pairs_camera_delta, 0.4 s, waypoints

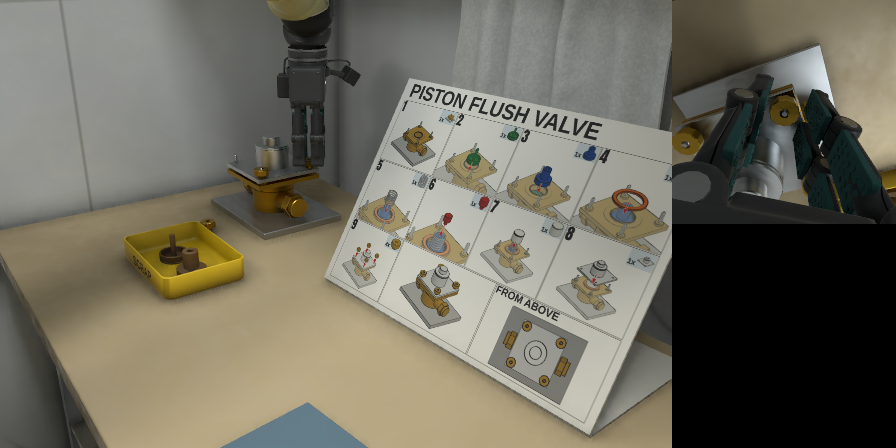R -45 -121 1144, 0 93 38, -3 38 -93, 30. Camera 437, 0 -92 -38

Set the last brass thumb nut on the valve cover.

position x=-12 y=-37 z=-20 rotation rx=+0.1 ry=-7.8 rz=-3.3 grip=+6
